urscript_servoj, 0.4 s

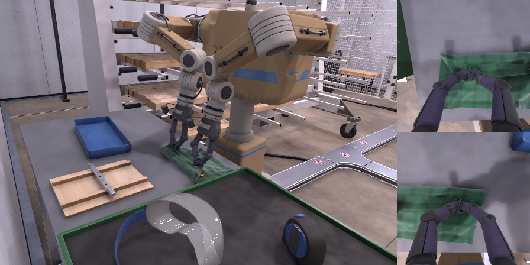R joints 94 -11 -116 101 -71 -14 -59, 329 -44 46, 25 -4 -97, -16 -99 0, 0, tips 0 -16 146, 0 0 145. L joints 97 6 -121 112 -61 -20 -86, 352 110 45, 25 -4 -97, -16 -99 0, 0, tips 0 20 145, 0 4 143. Torso joints 575. Base. Camera 904 653 459, -66 -66 -37, -72 69 5
servoj([1.6472, -0.1936, -2.0232, 1.7681, -1.2354, -0.2462, -1.0211]) # right
rq_move(255) # right
set_thumb([0.000, -0.016, 0.146]) # right
set_index([0.000, 0.000, 0.145]) # right
servoj([1.6899, 0.1108, -2.1092, 1.9630, -1.0577, -0.3506, -1.4973]) # left
rq_move(255) # left
set_thumb([0.000, 0.020, 0.145]) # left
set_index([0.000, 0.004, 0.143]) # left
set_torso([0.575])
set_base([0.000, 0.000, 0.0000])

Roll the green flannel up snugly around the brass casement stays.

servoj([1.6416, -0.1967, -2.0275, 1.7753, -1.2372, -0.2556, -1.0110]) # right
set_thumb([0.000, 0.010, 0.133]) # right
set_index([0.000, -0.030, 0.123]) # right
servoj([1.6872, 0.1122, -2.1134, 1.9792, -1.0618, -0.3659, -1.4844]) # left
set_thumb([0.000, -0.004, 0.134]) # left
set_index([0.000, 0.030, 0.124]) # left
set_base([0.000, 0.000, -0.0006])
